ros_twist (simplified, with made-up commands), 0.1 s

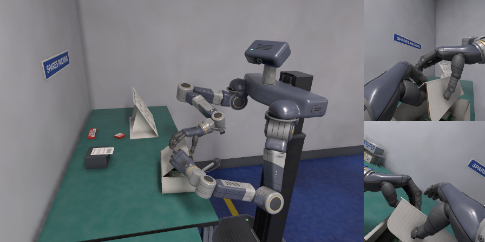R 463 57 1005, 51 20 -83, 83 10 54, 91, tips 14 -7 124, 21 99 125, 4 100 126, -12 100 121, -28 100 105. L 468 75 987, -8 -91 -40, -62 36 -70, 4, tips 13 -35 124, 21 -54 124, 5 -54 122, -13 -52 120, -27 -56 109. Base. Camera 679 1018 1552, -20 -90 -38, -98 21 1

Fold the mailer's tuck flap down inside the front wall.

right_twist: {linear: {x: -0.021, y: 0.003, z: -0.047}, angular: {x: 0.00, y: 0.00, z: 0.00}}
right_gripper: {position: 0.076}
right_thumb: {thumb_x: 0.000, thumb_y: 0.000, thumb_z: 0.000}
right_index: {index_x: 0.000, index_y: 0.000, index_z: 0.000}
right_middle: {middle_x: 0.000, middle_y: 0.000, middle_z: 0.000}
right_ring: {ring_x: 0.000, ring_y: 0.000, ring_z: 0.000}
right_little: {little_x: 0.000, little_y: 0.000, little_z: 0.000}
left_twist: {linear: {x: -0.026, y: 0.003, z: -0.037}, angular: {x: 0.02, y: -0.37, z: -0.01}}
left_gripper: {position: 0.000}
left_thumb: {thumb_x: 0.000, thumb_y: 0.000, thumb_z: 0.000}
left_index: {index_x: 0.000, index_y: 0.000, index_z: 0.000}
left_middle: {middle_x: 0.000, middle_y: 0.000, middle_z: 0.000}
left_ring: {ring_x: 0.000, ring_y: 0.000, ring_z: 0.000}
left_little: {little_x: 0.000, little_y: 0.000, little_z: 0.000}
cmd_vel: {linear: {x: 0.000, y: 0.000}, angular: {z: 0.00}}
